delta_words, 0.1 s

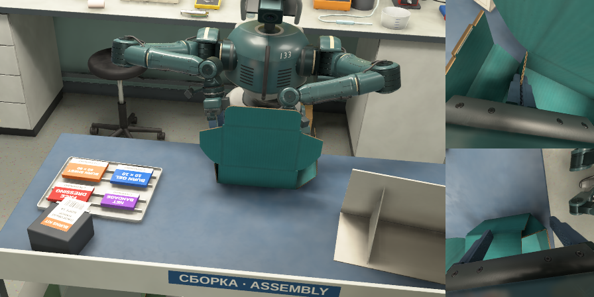R 18 933 1410, 14 94 -31, 19 28 94, 110. L 242 960 1285, 10 85 -52, -99 2 -15, 2. Base. Camera 1013, 2 57 82, 100 -3 0

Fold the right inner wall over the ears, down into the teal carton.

R right 23 up 7 near 3 tipnear 2 close 15 L right 5 down 6 away 5 tipnear 3 cw 5 close 2 B500500500
